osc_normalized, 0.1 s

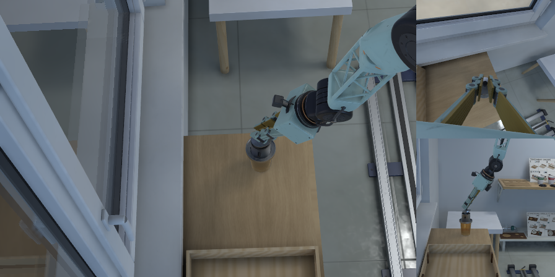R 613 -549 202, 49 -23 -84, -43 -91 0, 14. Camera 646 343 1870, 6 -46 -88, -100 1 -7

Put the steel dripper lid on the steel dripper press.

[0.005, 0.001, -0.014, 0.000, 0.000, 0.000, 0.92]
